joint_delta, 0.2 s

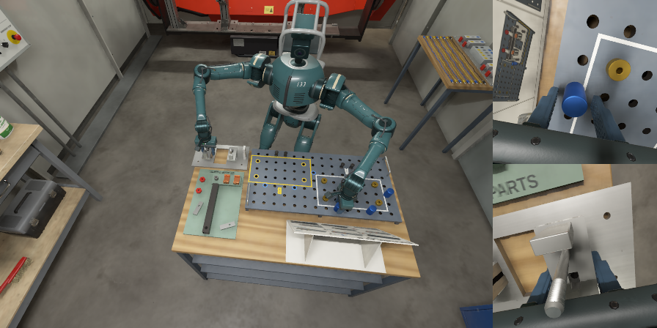R joints 104 46 -122 86 -78 68 13, 517 -294 854, 1 1 -100, 38 -93 0, 45. L joints 101 58 -113 71 -80 79 -57, 524 447 889, 0 1 -100, -93 -38 0, 48. Torso joints 348. Base. Camera 1129 314 1915, -49 -29 -82, -48 88 -3

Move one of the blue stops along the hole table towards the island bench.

R501498501498504507500490 L500500500500500500500460 B500500500
